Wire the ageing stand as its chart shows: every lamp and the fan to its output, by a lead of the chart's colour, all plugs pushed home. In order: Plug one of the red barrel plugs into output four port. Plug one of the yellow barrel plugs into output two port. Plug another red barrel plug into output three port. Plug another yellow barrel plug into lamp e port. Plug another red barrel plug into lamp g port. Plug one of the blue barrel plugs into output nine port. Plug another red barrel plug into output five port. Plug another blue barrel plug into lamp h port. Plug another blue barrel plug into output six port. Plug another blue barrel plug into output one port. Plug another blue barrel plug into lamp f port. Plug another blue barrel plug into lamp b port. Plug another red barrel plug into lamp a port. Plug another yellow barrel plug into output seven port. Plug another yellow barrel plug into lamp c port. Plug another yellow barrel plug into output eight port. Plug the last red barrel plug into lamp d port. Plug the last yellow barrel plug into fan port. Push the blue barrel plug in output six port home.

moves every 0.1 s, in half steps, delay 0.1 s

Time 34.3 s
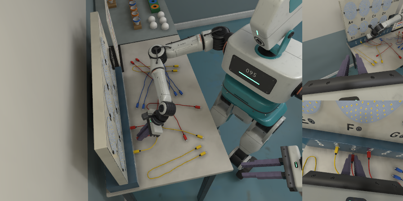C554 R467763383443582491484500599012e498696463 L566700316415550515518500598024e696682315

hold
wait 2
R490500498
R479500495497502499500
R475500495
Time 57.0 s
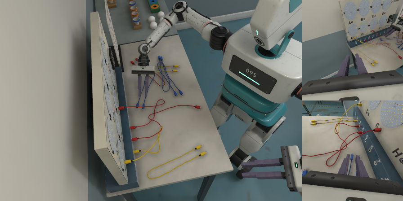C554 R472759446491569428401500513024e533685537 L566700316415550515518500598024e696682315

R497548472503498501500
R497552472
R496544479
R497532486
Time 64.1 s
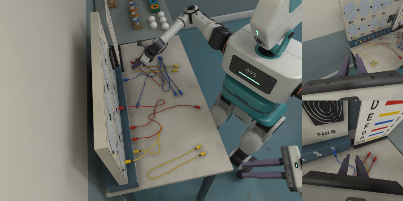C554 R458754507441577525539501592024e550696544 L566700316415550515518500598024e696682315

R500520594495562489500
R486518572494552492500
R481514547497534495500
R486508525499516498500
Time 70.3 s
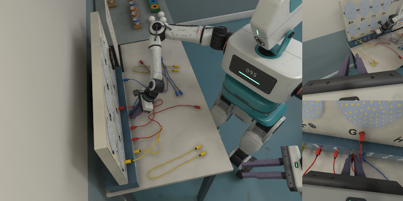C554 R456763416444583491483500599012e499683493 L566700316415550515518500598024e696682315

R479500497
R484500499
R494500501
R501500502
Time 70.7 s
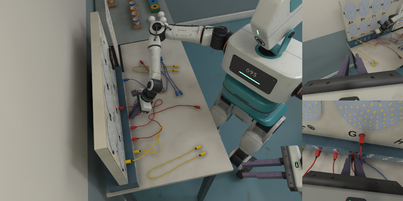C554 R455763416445583491483500599012e499683493 L566700316415550515518500598024e696682315

hold
hold
hold
R501500502500500500514
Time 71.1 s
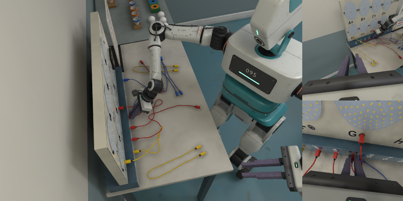C554 R455763416444582490483500599012e499684494 L566700316415550515518500598024e696682315

R501500502500500500512
hold
hold
hold
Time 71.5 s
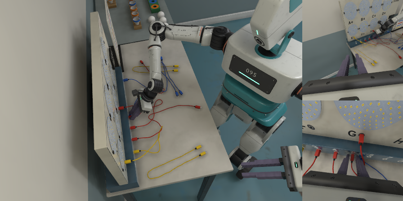C554 R455763417444582490483500599026e499684494 L566700316415550515518500598024e696682315

hold
R506490499
R519476502
R537450506500496500500
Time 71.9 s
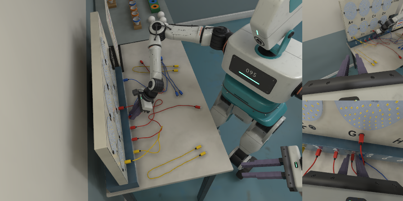C554 R457761417444582490483500599024e500683495 L566700316415550515518500598024e696682315

R555418513500488500500
R561404523502472499500
R554408536501454497500
R538436550502442495500
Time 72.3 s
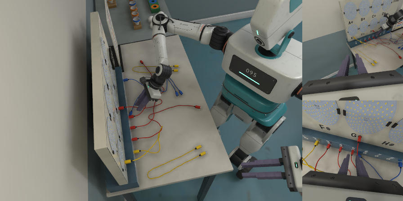C554 R468744421446582482468500595024e503679504 L566700316415550516518500598024e696682315

R520476559504436494500
R505508564505436493500
R489534563507438492500
R477554563509438491500
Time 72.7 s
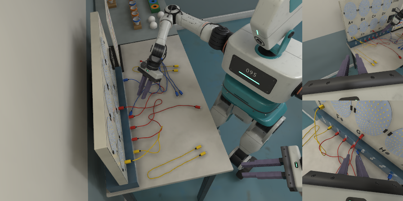C554 R471742436466586461425500566024e523684530 L566700316415550516518500598024e696682315

R462568559510440493500
R449574554511446495500
R453564541510462497500
R467544528508482498500
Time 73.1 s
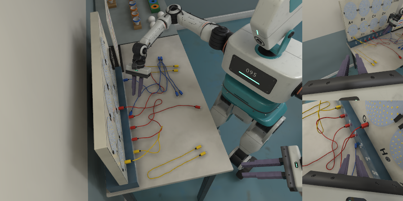C554 R461757447486590458405501533024e521684529 L565700316415550515518500598024e696682315

R481520516504494500500
R494506505
hold
hold
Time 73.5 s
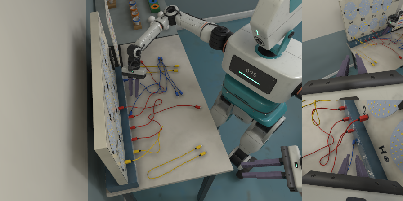C554 R459759449487591460405500530024e520684527 L566700316415550515518500598024e696682315

R496502487500500500496
R490508471
R491520469
R493532477
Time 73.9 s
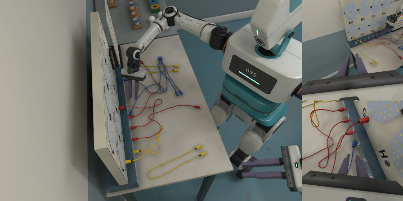C554 R457762444488591460405500530020e517684524 L566700316415550515518500598024e696682315

R495544485
R498550492e486498485 Le499500498
R499542498
R497526499
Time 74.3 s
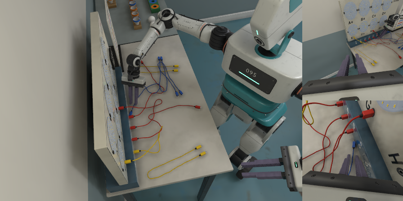C554 R457771442488591460405500530020e514684521 L566700316415550515518500598024e696682315

R501516502
hold
hold
hold
hold
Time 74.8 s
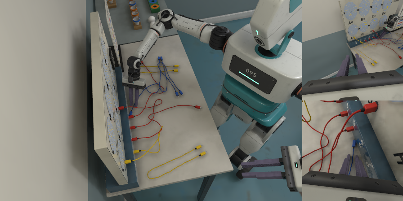C554 R457773442487591460405500530020e513684520 L566700316415550515518500598024e696682315

hold
R499498498
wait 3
R500500500500500500480
hold
hold
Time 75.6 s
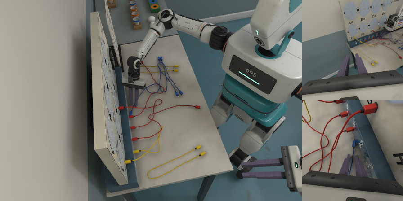C554 R457773442487591460405500530020e513684520 L566700316415550515518500598024e696682315

hold
hold
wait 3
R504500507
R509500518500502500500
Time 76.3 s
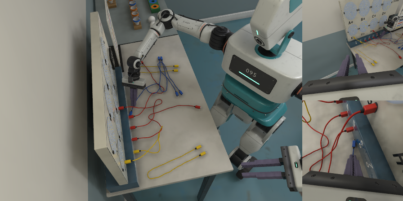C554 R457773442487591460405500530002e513684520 L566700316415550515518500598024e696682315

R514498533
R520498546500504500500
R524498553500504500500
R526496556500504500500
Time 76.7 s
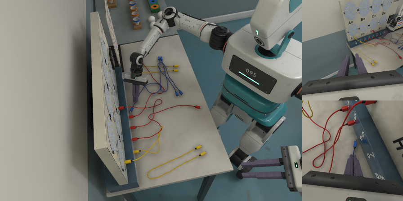C554 R460773450486591460405500533002e518685526 L566700316415550516518500598024e696682315

R525496555
R524498548500502500500
R518498536500502500500
R512498523
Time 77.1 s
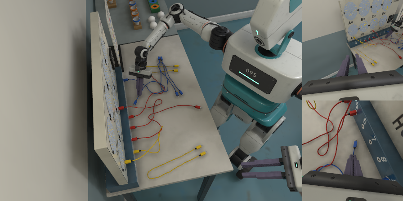C554 R466772462485590460406499535002e530686535 L566700316415550516518500598024e696682315

R505500511501502497500
hold
hold
hold
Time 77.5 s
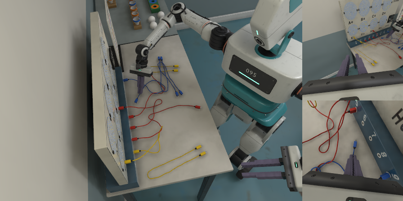C554 R466772464485591461407500536002e530686536 L566700316415550515518500598024e696682315

R500500500500500500538
hold
hold
hold
hold
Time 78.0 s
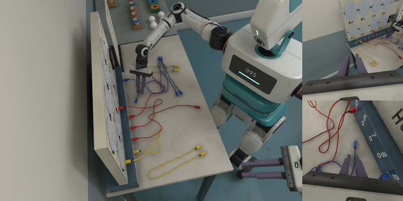C554 R466772464485591461407500536039e530686536 L566700316415550515518500598024e696682315

hold
hold
hold
R500490500508498498500
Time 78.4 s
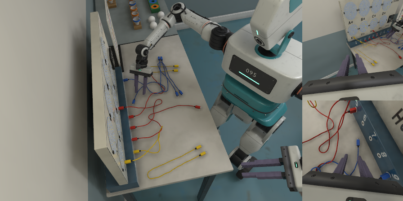C554 R466772464485591461407500536040e530686536 L566700316415550515518500598024e696682315

R500472500521498492500
R499456498530500488500
R498448501534502488500
R498448501530500489500
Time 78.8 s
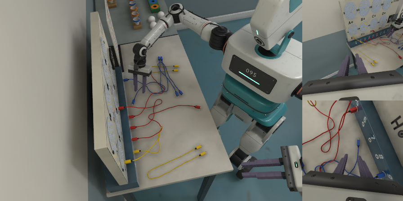C554 R466765463491597476406500535040e523685531 L566700316415550515518500598024e696682315

R500458500522500491500
R500472500514500493500
R500488500
hold
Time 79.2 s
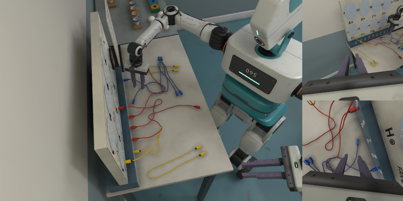C554 R466757463497599490406500535040e518683526 L566700316415550515518500598024e696682315

hold
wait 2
R500502500
hold
hold
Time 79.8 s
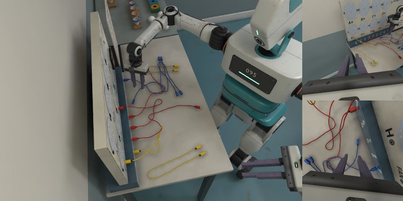C554 R466757464497599491406500535040e518683526 L566700316415550515518500598024e696682315

hold
R491502491491498504484
R480504483479496508500
R475506477460490513500
R471506472444486519500
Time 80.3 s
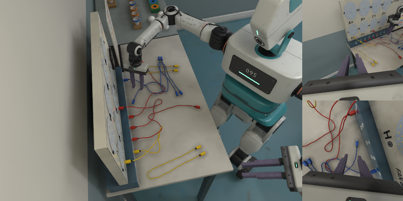C554 R464757462494598483406500534040e520684527 L566700316415550515518500598024e696682315

R470506475453488517500
R473506482470494511500
R485504487485498505500
hold
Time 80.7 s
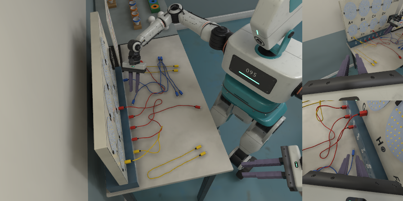C554 R458759456487586451403500525024e526685532 L566700316415550515518500598024e696682315

hold
hold
hold
R497520490500498500500
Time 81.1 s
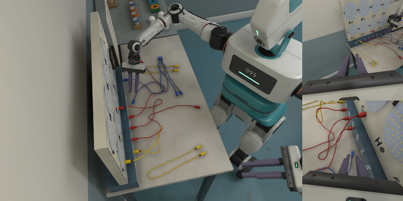C554 R458759456487586450403500525024e526685533 L566700316415550515518500598024e696682315

R494542479500496500500
R491552473
R492548475500498500500
R496538482
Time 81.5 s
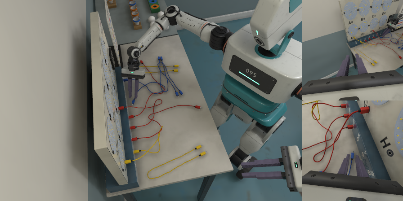C554 R456768451488586450403500523024e521685529 L566700316415550515518500598024e696682315

R497528486
R498516492
R499504498
hold
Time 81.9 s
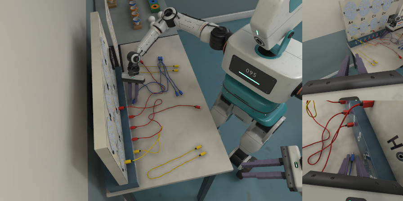C554 R456773449488586450403500523024e518685525 L566700316415550515518500598024e696682315

hold
hold
hold
R500498500
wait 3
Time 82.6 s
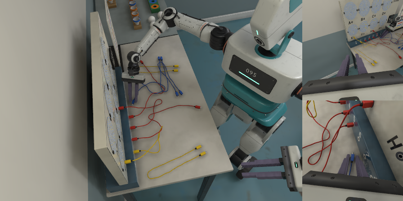C554 R456773449488586450403500523024e518685525 L566700316415550515518500598024e696682315

R500500500500500500476
hold
hold
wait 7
R505486506504498498500
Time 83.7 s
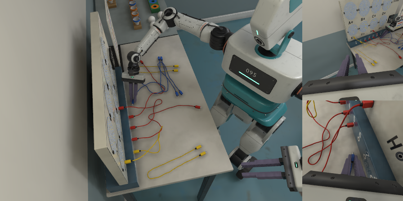C554 R456773449488586450403500523012e518685525 L566700316415550515518500598024e696682315

R515470513510500497500
R532454520521512494500
R545442522530528489500
R538436519528548488500
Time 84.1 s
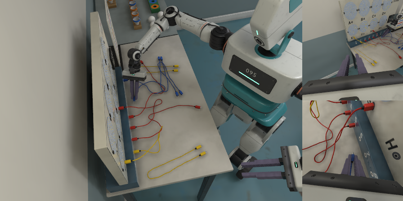C554 R461765452488591461404500529012e522684529 L566700316415550515518500598024e696682315

R528438511520564490500
R508444503506572495500
R489450501496574504500
R470454503490572512500
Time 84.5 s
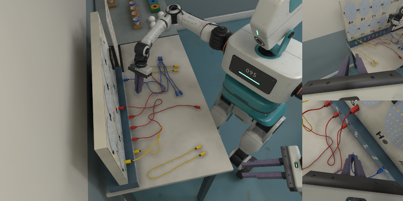C554 R465753454480595478424500565012e523684530 L566700316415550515518500598024e696682315

R456460506487570520500
R437468509489564523500
R425476511491556522500
R435488508495536516500
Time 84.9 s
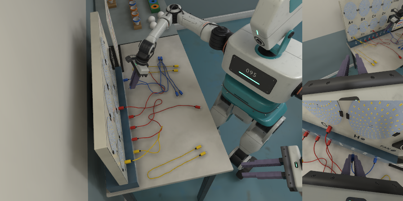C554 R453744456456589487472500596012e521683528 L566700316415550515518500598024e696682315

R453498505498514510500
R477502503500504504500
R493502499
hold
